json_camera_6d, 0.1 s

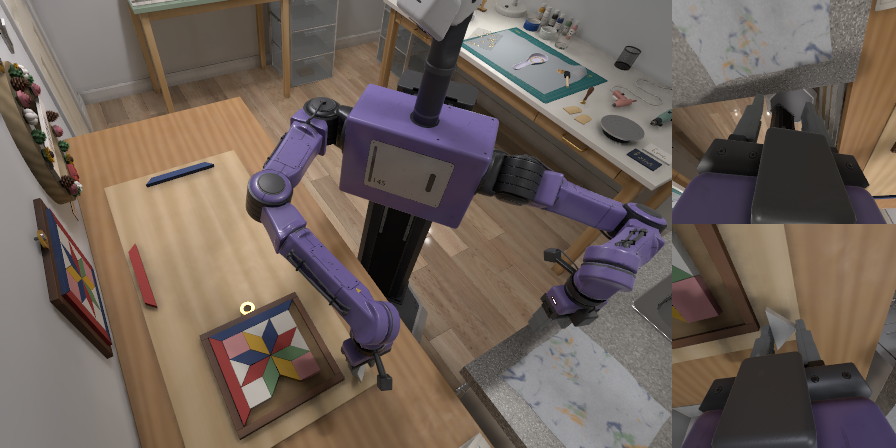R 57 315 895, -7 64 77, 89 -31 34, 33. L 451 208 841, -7 63 77, -98 9 -17, 55. Base. Camera 934, 7 -63 -77
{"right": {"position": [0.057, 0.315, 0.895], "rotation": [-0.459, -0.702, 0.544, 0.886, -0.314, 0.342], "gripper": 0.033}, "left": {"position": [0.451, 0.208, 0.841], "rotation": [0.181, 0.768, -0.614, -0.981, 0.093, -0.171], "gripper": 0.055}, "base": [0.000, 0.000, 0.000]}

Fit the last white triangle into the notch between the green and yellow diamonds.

{"right": {"position": [0.059, 0.296, 0.873], "rotation": [-0.710, -0.576, 0.405, 0.701, -0.518, 0.490], "gripper": 0.023}, "left": {"position": [0.451, 0.208, 0.842], "rotation": [0.182, 0.768, -0.614, -0.981, 0.094, -0.172], "gripper": 0.055}, "base": [0.000, 0.000, 0.000]}
